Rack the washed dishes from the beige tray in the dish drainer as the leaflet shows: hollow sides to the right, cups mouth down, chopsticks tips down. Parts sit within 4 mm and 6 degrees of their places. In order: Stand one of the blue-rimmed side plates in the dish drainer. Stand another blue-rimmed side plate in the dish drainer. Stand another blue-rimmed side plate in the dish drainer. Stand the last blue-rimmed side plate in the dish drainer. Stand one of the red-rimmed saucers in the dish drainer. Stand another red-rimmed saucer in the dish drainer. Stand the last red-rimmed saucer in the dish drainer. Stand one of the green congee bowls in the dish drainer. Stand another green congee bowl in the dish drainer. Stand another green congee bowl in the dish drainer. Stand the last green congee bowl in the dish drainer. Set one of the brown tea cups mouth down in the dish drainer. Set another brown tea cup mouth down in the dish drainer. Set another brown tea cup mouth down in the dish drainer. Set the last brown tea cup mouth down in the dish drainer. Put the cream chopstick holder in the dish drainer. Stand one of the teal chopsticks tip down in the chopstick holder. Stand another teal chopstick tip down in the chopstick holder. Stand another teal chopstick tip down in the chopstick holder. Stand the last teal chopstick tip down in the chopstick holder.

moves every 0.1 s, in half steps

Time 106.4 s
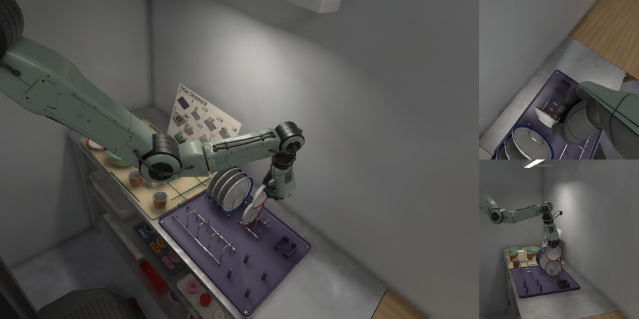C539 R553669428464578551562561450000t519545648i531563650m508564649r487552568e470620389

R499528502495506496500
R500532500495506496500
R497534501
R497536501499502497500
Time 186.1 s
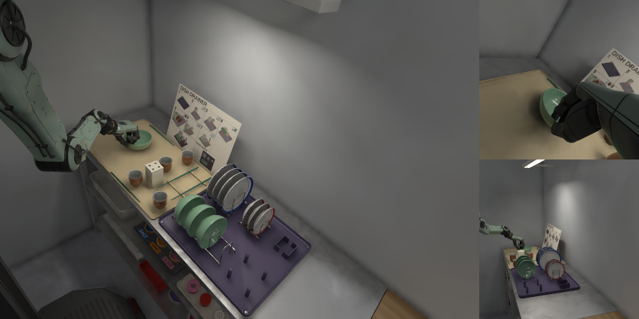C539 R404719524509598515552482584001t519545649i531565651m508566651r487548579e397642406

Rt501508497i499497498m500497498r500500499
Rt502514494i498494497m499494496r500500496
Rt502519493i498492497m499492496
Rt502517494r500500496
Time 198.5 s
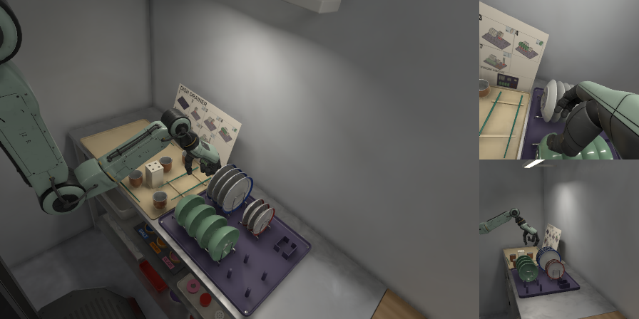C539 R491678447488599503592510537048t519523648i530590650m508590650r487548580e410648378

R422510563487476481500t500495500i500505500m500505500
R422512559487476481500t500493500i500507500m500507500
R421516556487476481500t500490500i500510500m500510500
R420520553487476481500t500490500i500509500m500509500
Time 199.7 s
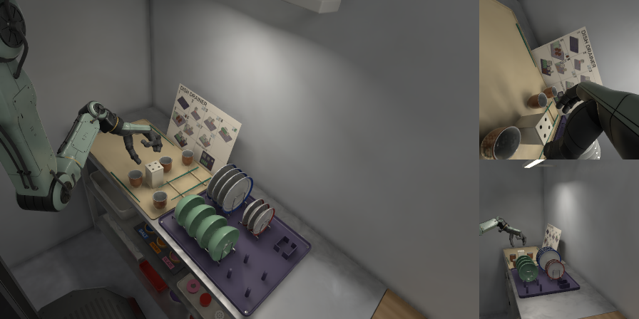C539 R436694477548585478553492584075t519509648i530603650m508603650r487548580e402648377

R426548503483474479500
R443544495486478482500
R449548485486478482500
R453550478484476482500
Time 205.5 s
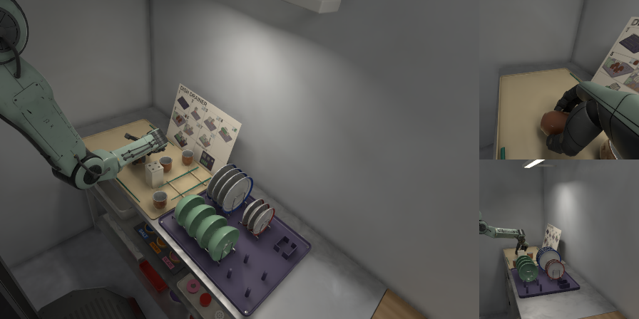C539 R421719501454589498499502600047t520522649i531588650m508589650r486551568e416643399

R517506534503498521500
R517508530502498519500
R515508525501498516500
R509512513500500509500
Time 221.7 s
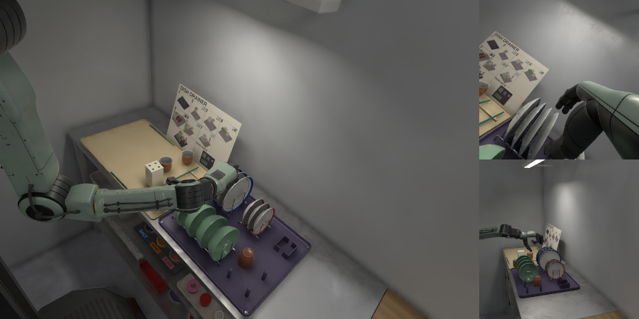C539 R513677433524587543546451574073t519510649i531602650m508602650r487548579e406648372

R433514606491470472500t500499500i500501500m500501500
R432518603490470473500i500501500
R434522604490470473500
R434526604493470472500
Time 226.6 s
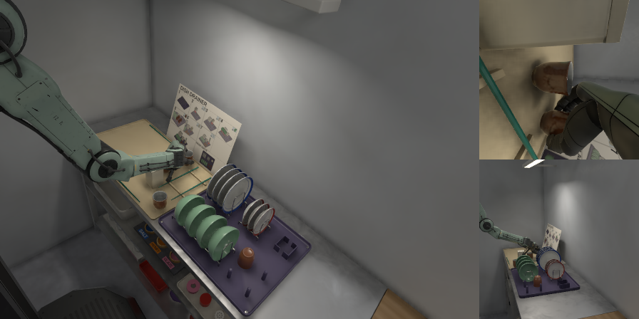C539 R474723514553564555428500569046t520522649i530588650m508588650r487549573e424641402

R500496500
R497480501498500504500r500501497
R496462500496502509500
R492454498491506515500
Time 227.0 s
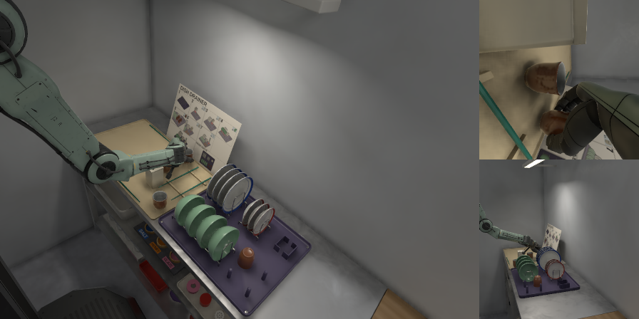C539 R473718514551567554428499569046t520522649i531588650m508588650r487550569e423642401

R487454499487508523500r500501498
R483456499486508526500
R470458497482510529500
R459458494478512534500
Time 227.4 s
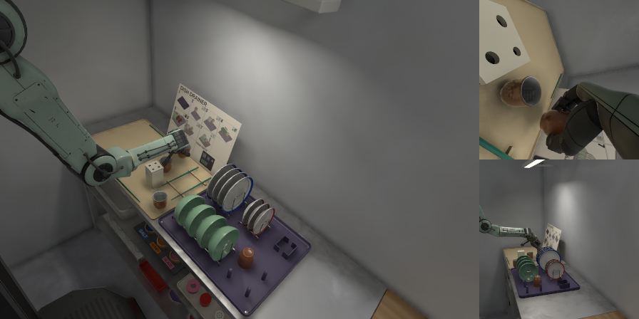C539 R468709513540581542433494574046t520522649i531588650m508588650r487551567e422642400

R443462489475512539500
R431468488477512540500
R423478486477512540500
R417486484474512541500
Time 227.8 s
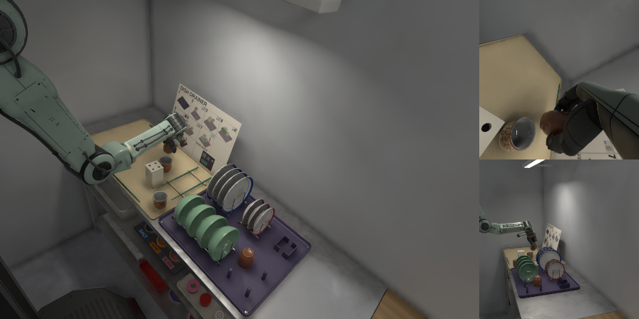C539 R453703509517596523443490582046t520522649i531588650m508588650r487551567e420642401

R415496483474512541500
R413504484476512542500
R417514484476512542500
R423522484476512542500
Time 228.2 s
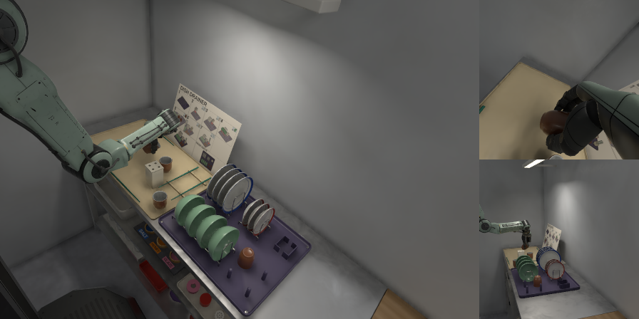C539 R433704504488599504455491589046t520522649i531588650m508588650r487551567e418642402

R432530486476512542500
R442538488477512540500
R458542491479512536500
R474544494481510531500
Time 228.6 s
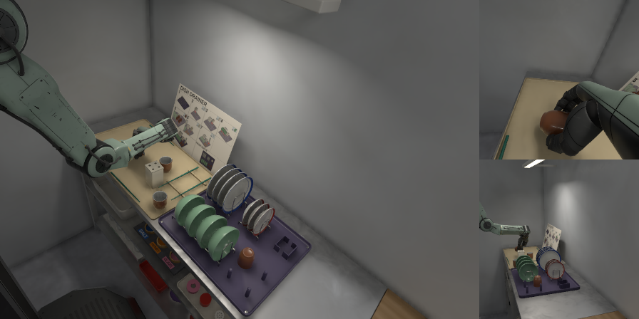C539 R419712501458590489466496594046t520522649i531588650m508588650r487551567e420640407

R484542497485508528500
R490538498488508521500
R496534500491506514500
R498526499
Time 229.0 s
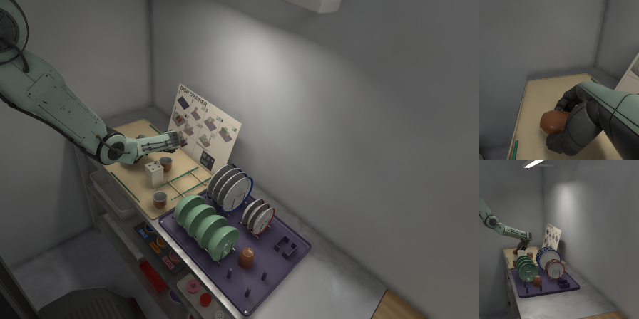C539 R415720500443580483471500596046t520522649i531588650m508588650r487551567e426635416

R500518500
R501516498500500500500
R500514500
R502508501
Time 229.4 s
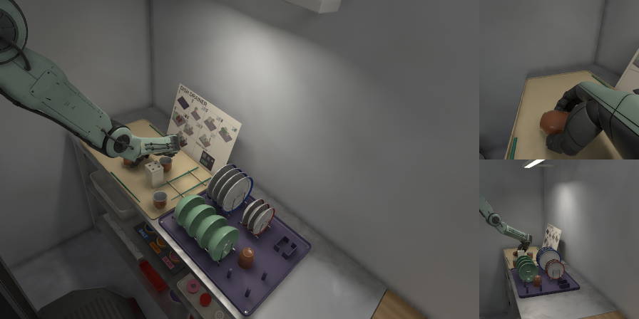C539 R415724500442580483472500596046t520522649i531588650m508588650r487551567e428632420

hold
R500500500
hold
Rt500507499i500497499m500496499
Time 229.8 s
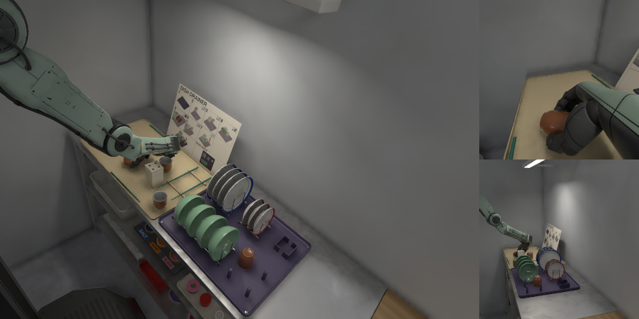C539 R415724500442580483472500596046t520522649i531588650m508588650r487551567e428632420

Rt500502500i500499500m500499500
Rt500499500i500501500m500501500
hold
Rt500499500i500501500m500501500
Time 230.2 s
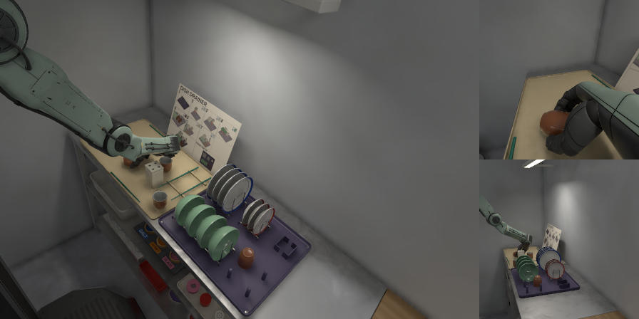C539 R415724500442580483472500596050t520520649i531589650m508589650r487551567e428632420

Ri500501500m500501500
Rt500497500i500503500m500504500
Rt500494500i500507500m500507500r500499504
Rt500493500i500508500m500508500r500499506
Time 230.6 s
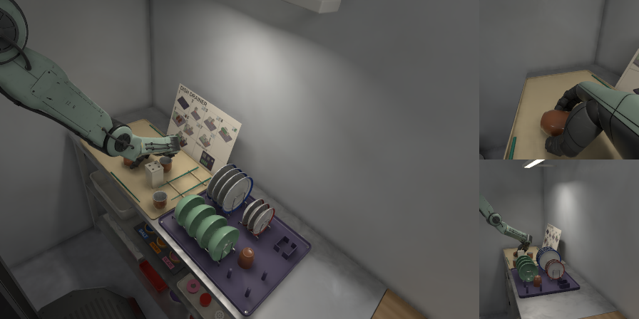C539 R415724500442580483472500596059t520516649i531594650m508595650r487550569e428632420

Rt500496500i500506500r500500508
Rr500499507
Rr500499506
Rr500498504
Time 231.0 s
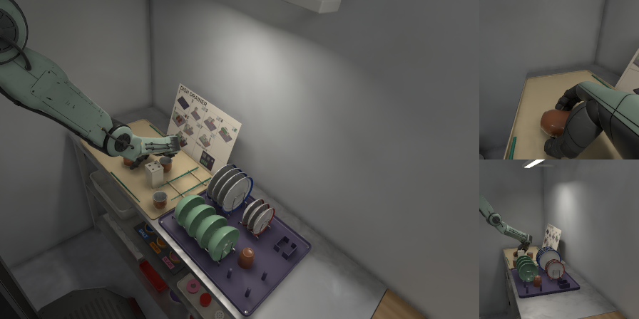C539 R415724500442580483472500596066t520514649i531598650m508599650r487549578e428632420

Rr500499502
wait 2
Ri500501500
R500498500
hold
R500498500502500496500
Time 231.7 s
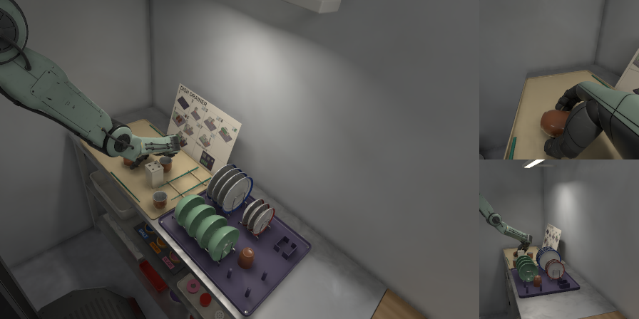C539 R415724500443580483472500596066t520513649i531599650m508599650r487548579e428632420

R498496499502500490500
R496496498503500484500
R495496497506500478500
R492498498509500476500
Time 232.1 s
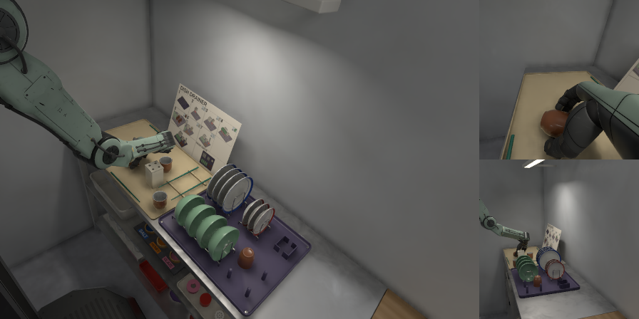C539 R415724500454588486472501596066t520513649i531599650m508599650r487548579e422638412

R492498498511500467500
R492498498511500461500
R491498496512500459500
R489498495514500456500
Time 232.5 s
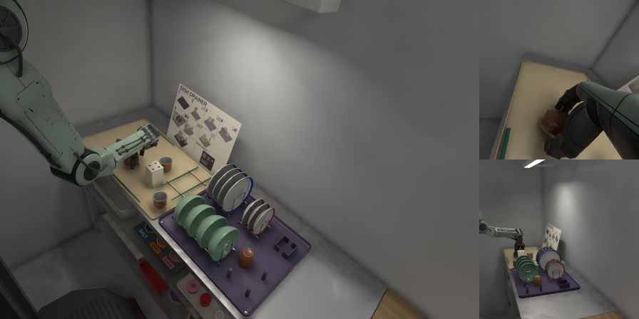C539 R414724500482598495472500596066t520514649i531599650m508599650r487548579e412644399

R488498497514500456500
R490500498512500459500
R492502498512500459500
R490502498512500459500
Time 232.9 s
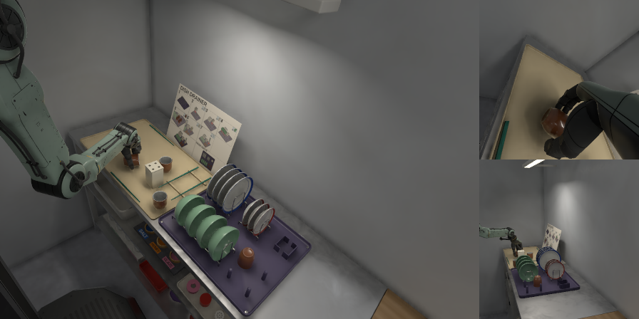C539 R414724500515599504472500596066t520514649i531599650m508599650r487548579e405647388

R490502498512500459500i500499500
R491502496511500461500
R493502497511498463500
R495504497510498465500t500501500m500499500
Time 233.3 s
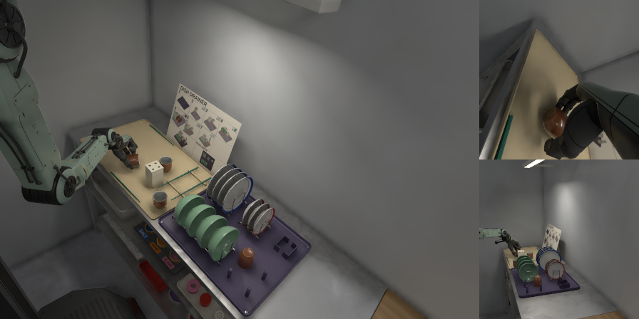C539 R413724500543590512472500596066t520514649i531598650m508599650r487548579e402648382

R494504499509500467500
R495506497508500468500
R495506497510500469500t500501500i500499500m500499500
R495506497511500467500t500505500i500497500m500497500r500500499
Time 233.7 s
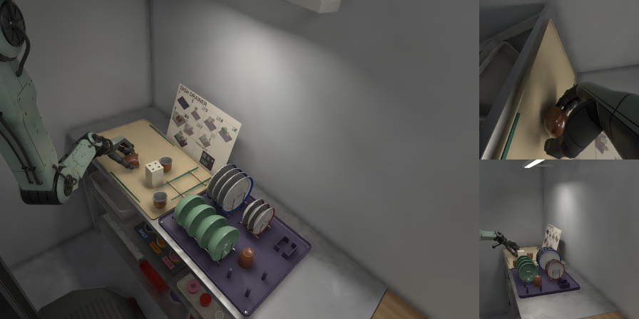C539 R413724499563576518472500596064t520514649i531598650m508597650r487548579e401648381

R494504499509498467500t500501500i500499500m500499500r500500501
R496504500507498470500
R497504501508500473500r500500501
R498502499506500477500t500502500i500497500m500497500
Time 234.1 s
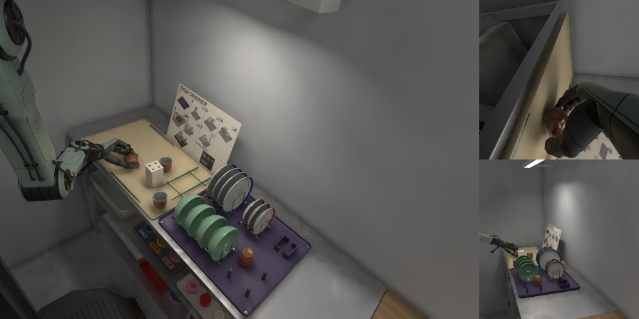C539 R412724500578558523472500596062t520516649i531597650m508597650r487548580e399647384

Rt500505500i500495500m500495500
R500500500i500495500m500495500
R500500500t500505500i500495500m500495500
Rt500504500i500495500m500495500
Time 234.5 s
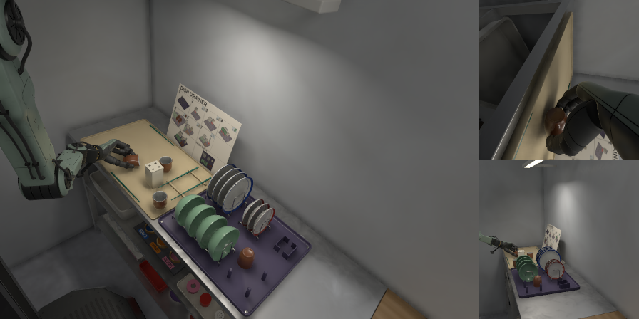C539 R412724500580556523472500596050t520521649i531590650m508591650r487548580e398647385

Rt500504500i500495500m500494500
Rt499499500i500494500m500500499
Rt500504499i500499500m500498499r500500499
Rt500509499i499498500m500497499r500500497
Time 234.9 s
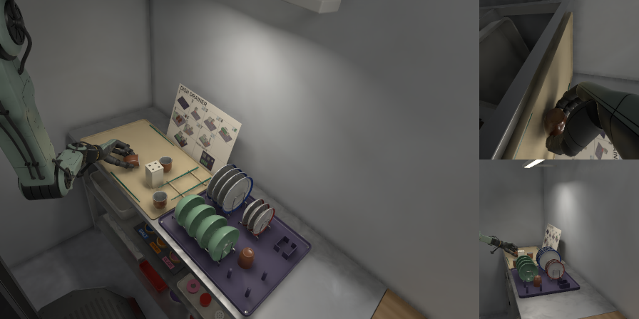C539 R412724500580556523472500596049t519520649i531588650m508589650r487548580e398647385

Rt501513498i499498499m500495499r500500496
Ri499496499
Ri500494499m500493499r500500496
hold
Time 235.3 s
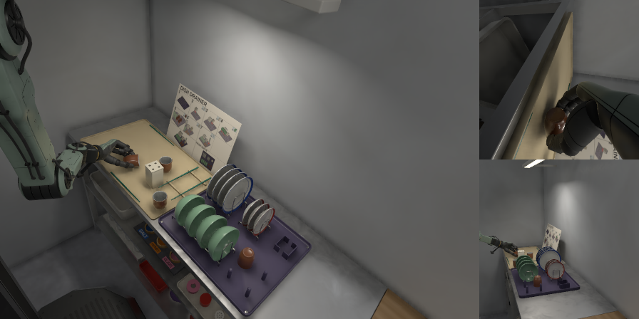C539 R412724500580556523472500596047t520522649i531588650m508589650r487548575e398647385

Rr500500497
Rr500501497
R500492500
R503472499502500501500i499495499r500501497
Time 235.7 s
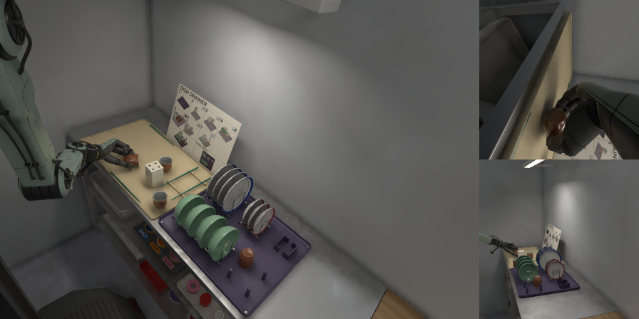C539 R412723500579556523472500596047t520522649i531588650m508588650r487549571e398647385

R514450498504504502500
R539432492507508508500r500501497
R563420487510512511500
R578414483514516513500
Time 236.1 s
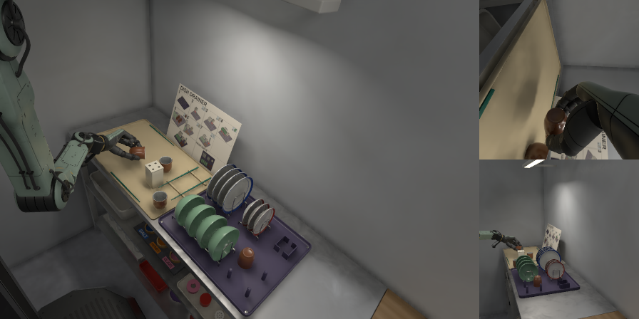C539 R423707498577560521479492597047t520522649i531588650m508588650r487550568e401648376

R585412482516520514500r500502499
R589414480517520515500
R592416477517520517500
R595420471517522517500
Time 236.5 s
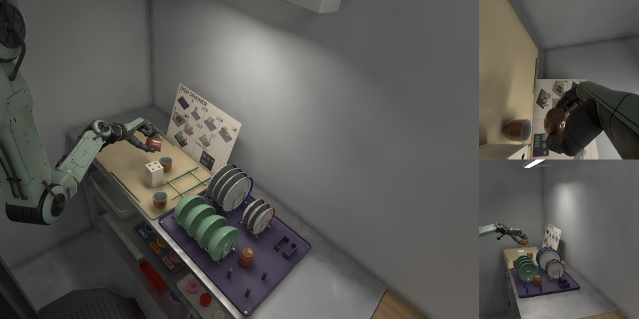C539 R442688493571568518496478598047t520522649i531588650m508588650r487552567e402648367

R597426466518524517500
R602434461520524518500
R603440458520526518500
R605446454520526518500
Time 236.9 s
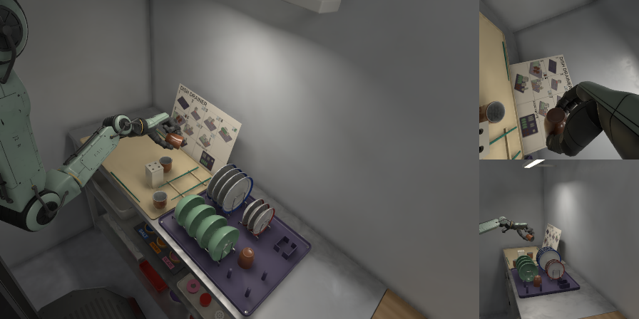C539 R465674484562576517518465592047t520522649i531588650m508588650r487552567e400648363

R606454448520526518500
R608464442521528521500
R607472440523528522500
R606480434523528522500
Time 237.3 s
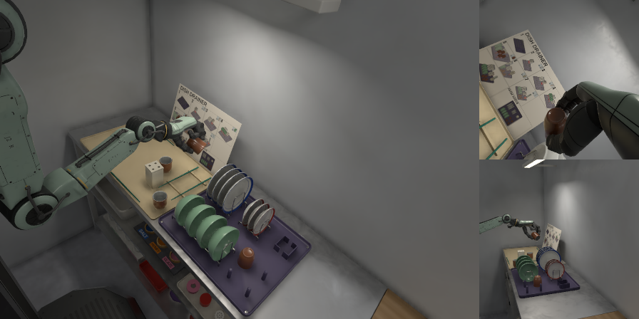C539 R488667471552583520542455579047t520522649i531588650m508588650r487552567e398648365

R600490432521528521500
R588498435518524519500
R581504436516524518500
R586512430518526519500
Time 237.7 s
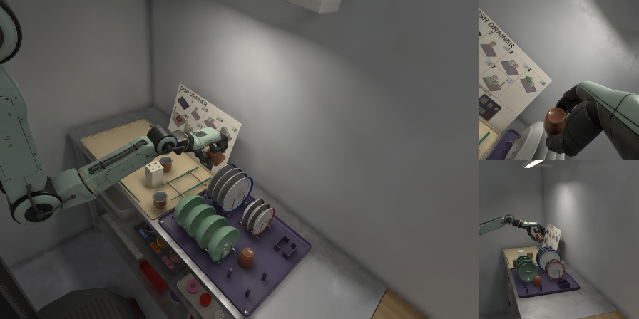C539 R507667456542587524562453562047t520522649i531588650m508588650r487552567e399648369

R588520420521526521500
R589524413522528524500
R586530410520528523500
R582536408520528523500
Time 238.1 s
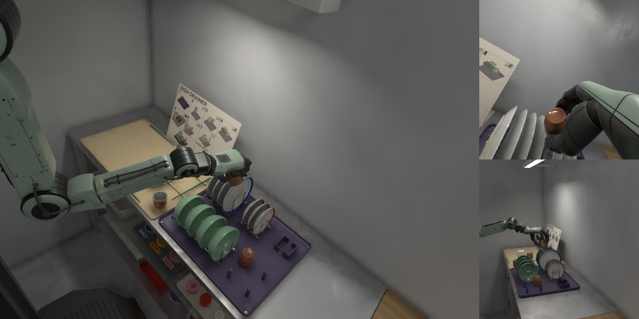C539 R526672437532589532581457540047t520522649i531588650m508588650r487552567e405648373

R577540406520528523500
R571544405520528523500
R567550403520528523500
R563552402519526522500
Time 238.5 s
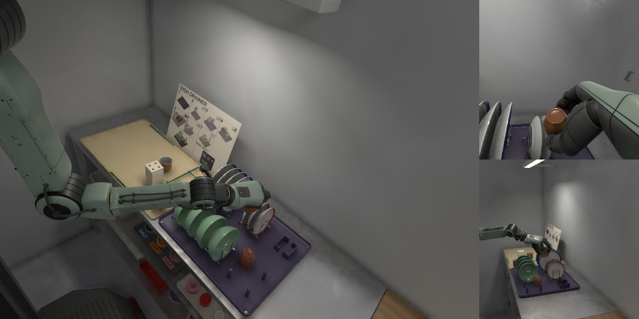C539 R541682416523588542593468516047t520522649i531588650m508588650r487552567e415647373

R560552400519526522500
R554554397519526522500
R550556397519526522500
R545556399519526522500
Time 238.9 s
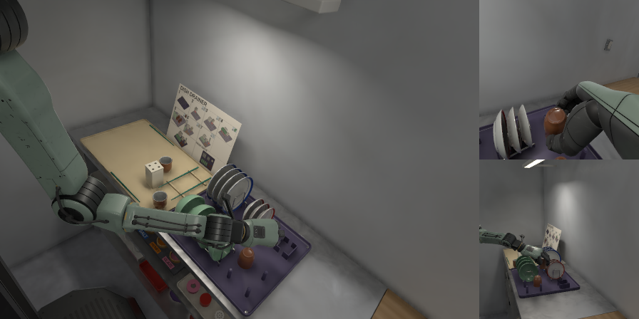C539 R553694394517583552598484494047t520522649i531588650m508588650r487552567e427645370

R538554403517524521500
R532550411515522520500
R525546428512518517500
R515550454507512510500
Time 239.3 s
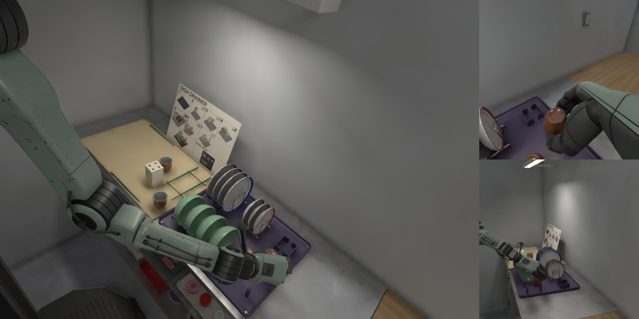C539 R560705376514579560598499478047t520522649i531588650m508588650r487552567e439641363

R506554477503506504500
R502556492
R498552499497502501500m499493497
R499542502
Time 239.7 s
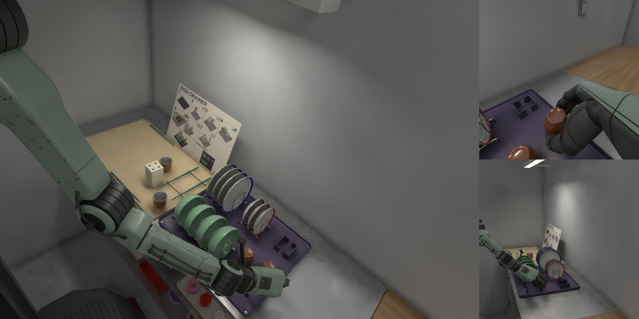C539 R560717374514578560597500477047t520522649i531587650m508588650r487552567e446638361

R500530500
R500520500
R498514499
hold
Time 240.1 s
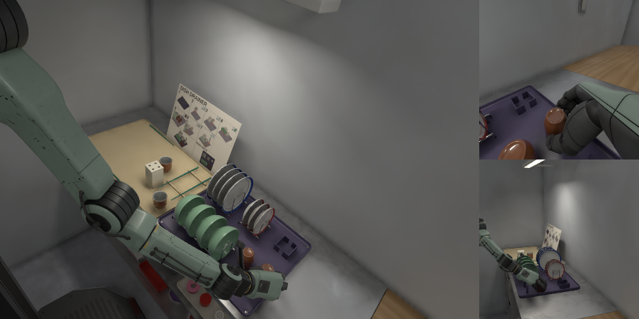C539 R560721374514579560597500476047t520522649i531587650m508588649r487552567e449636360

hold
R500500500
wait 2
R499498502
R497498501
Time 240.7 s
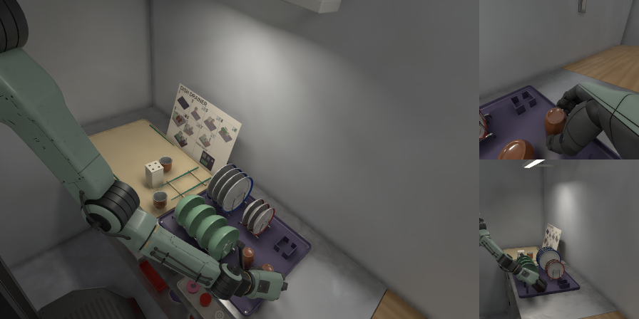C539 R560721374515579560597500476047t520522649i531587650m508588649r487552567e449636360

R496500500
hold
hold
hold
Rt500506500i500498500m500497500
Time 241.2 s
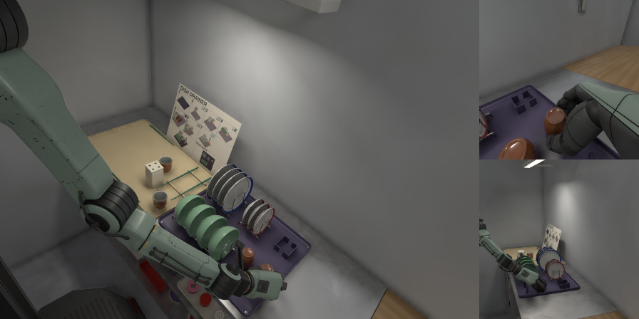C539 R560721374514579560597500476047t520522649i531587650m508588649r487552567e448637360

Rt501500500i500499500m500499500
Rt500499500i500501500m500501500
hold
Rt500500499i500502500m500501500
